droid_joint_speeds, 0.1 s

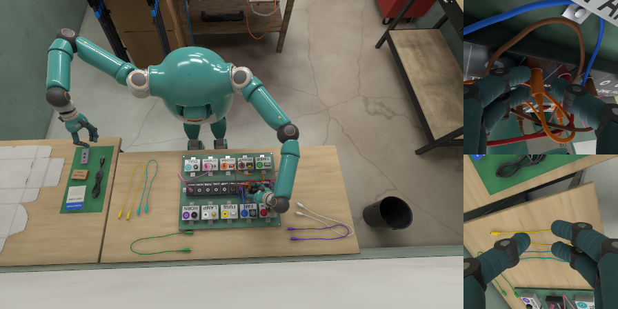R joints 94 143 -69 130 114 -70 -149, 311 -467 1056, 33 0 -94, -89 32 -32, 19, tips 0 -19 146, 12 18 147, -12 18 147. L joints 89 58 -71 56 123 -102 133, 515 262 883, -46 -41 -79, 46 -87 19, 20, tips 0 19 146, 12 -17 146, -12 -19 147. Torso joints 434. Base. Camera 762 166 1951, -38 1 -93, 4 100 -1

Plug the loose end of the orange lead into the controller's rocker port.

[0.00, 0.01, -0.01, 0.00, 0.00, 0.00, -0.01, 0.85, 0.000, 0.000, 0.000, 0.000, 0.000, 0.000, 0.000, 0.000, 0.000, 0.14, 0.03, 0.05, -0.09, 0.02, -0.20, 0.03, 0.83, 0.000, 0.000, 0.000, 0.000, 0.000, 0.000, 0.000, 0.010, -0.004, 0.000, 0.000, 0.000, 0.00]
